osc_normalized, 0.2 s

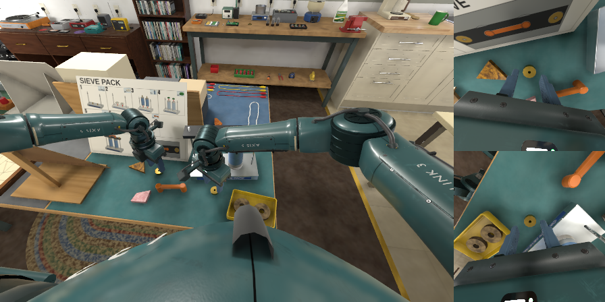R 407 83 860, 1 -1 -100, 56 83 0, 44. L 471 306 846, 0 0 -100, -43 -90 0, 44. Base. Head 6 49. Camera 107 8 1378, 66 7 -75, 10 -99 0

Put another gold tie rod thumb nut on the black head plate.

[0.013, -0.004, -0.063, 0.002, 0.004, 0.035, 0.19, 0.000, 0.000, 0.000, 0.000, 0.000, 0.000, 0.21, 0.000, 0.000, 0.000, 0.000, 0.000]
